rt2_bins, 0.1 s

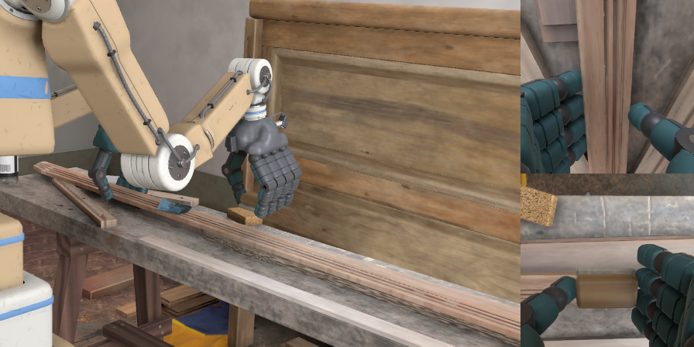R 591 -197 108, 14 -4 -99, -1 -100 3, 65, tips 0 -47 180, 43 44 183, 14 44 183, -14 44 183, -43 44 183. L 565 236 40, 5 0 -100, -100 1 -5, 49, tips 0 39 180, 43 -36 183, 14 -36 183, -14 -36 183, -43 -36 183. Camera -546 -1123 505, 76 61 -23, 64 -77 6

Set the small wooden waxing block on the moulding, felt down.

0 127 129 128 128 128 127 172 128 128 128 128 128 128 128 128 128 128 128 128 128 128 128 128 128 128 128 128 128 200 128 128 128 128 128 128 128 128 128 128 128 128 128 128 128
